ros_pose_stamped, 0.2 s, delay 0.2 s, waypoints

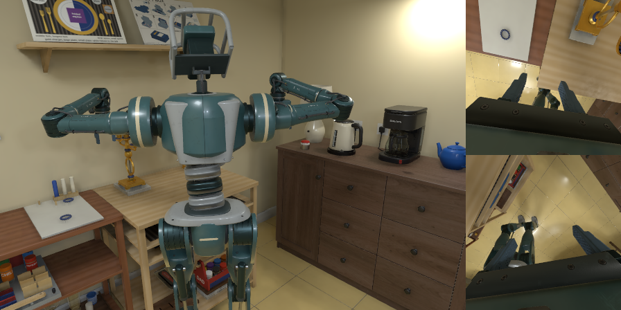R 298 -334 410, 0 0 -100, 0 -100 0, 110. L 395 454 357, 1 1 -100, 59 -81 0, 63. Base. Camera -1081 10 696, 95 -10 -28, -11 -99 -2
right_pose: {position: {x: 0.2983, y: -0.3336, z: 0.4101}, orientation: {x: -1.000, y: 0.000, z: -0.001, w: 0.001}}
right_gripper: {position: 0.1100}
left_pose: {position: {x: 0.3946, y: 0.4536, z: 0.3572}, orientation: {x: -0.951, y: -0.308, z: -0.008, w: 0.002}}
left_gripper: {position: 0.0630}
base: {forward: 0.0000, left: 0.0000, turn_left: 0.000}

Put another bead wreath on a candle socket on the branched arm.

right_pose: {position: {x: 0.2999, y: -0.3348, z: 0.4091}, orientation: {x: -1.000, y: 0.000, z: 0.000, w: 0.000}}
left_pose: {position: {x: 0.3961, y: 0.4529, z: 0.3570}, orientation: {x: -0.951, y: -0.308, z: -0.001, w: 0.002}}
left_gripper: {position: 0.0638}
base: {forward: -0.0271, left: 0.0165, turn_left: 0.042}
